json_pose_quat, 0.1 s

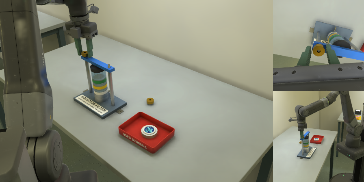R 578 -120 196, 0 0 -100, -57 -82 0, 37. Camera -444 -193 668, 83 -10 -55, -14 -99 -4
{"arm": {"position": [0.578, -0.120, 0.196], "rotation": [0.000, -0.955, 0.296, 0.001], "gripper": 0.037}}

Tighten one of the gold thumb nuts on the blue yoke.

{"arm": {"position": [0.577, -0.120, 0.196], "rotation": [0.001, -0.955, 0.296, 0.001], "gripper": 0.000}}
